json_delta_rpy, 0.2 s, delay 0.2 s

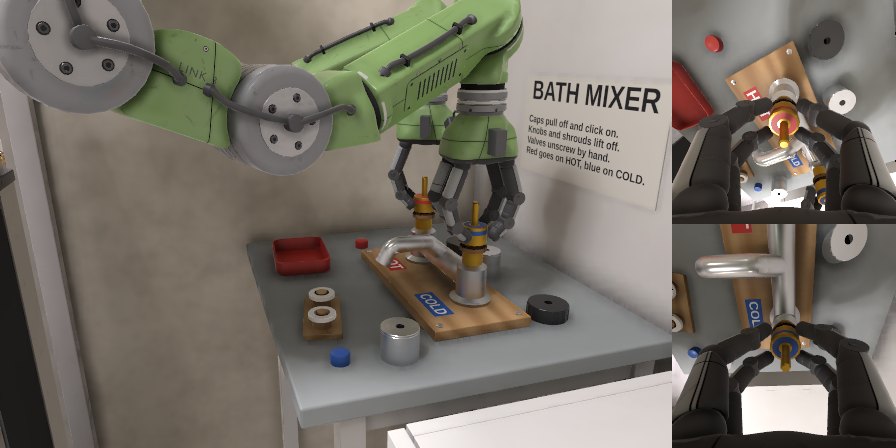R 519 -41 119, 0 0 -100, 100 -1 0, 24, tips 18 -20 147, 18 20 147, -18 20 147, -18 -20 146. L 520 119 119, 0 0 -100, 89 -46 0, 24, tips 19 20 146, 18 -20 146, -18 -20 147, -18 20 147. Base. Camera 178 -641 341, 24 92 -30, 97 -25 -2

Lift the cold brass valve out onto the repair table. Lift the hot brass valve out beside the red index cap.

{"right": {"grip": 0.17, "thumb": {"thumb_x": 0.0, "thumb_y": 3.3, "thumb_z": -0.3}, "index": {"index_x": 0.0, "index_y": -2.6, "index_z": 0.1}, "middle": {"middle_x": 0.0, "middle_y": -2.8, "middle_z": 0.6}, "ring": {"ring_x": 0.0, "ring_y": 2.7, "ring_z": 0.1}}, "left": {"grip": 0.18, "thumb": {"thumb_x": 0.3, "thumb_y": -2.2, "thumb_z": 0.6}, "index": {"index_x": 0.0, "index_y": 2.5, "index_z": 0.9}, "middle": {"middle_x": 0.0, "middle_y": 2.3, "middle_z": 0.4}, "ring": {"ring_x": 0.0, "ring_y": -2.9, "ring_z": 0.0}}}
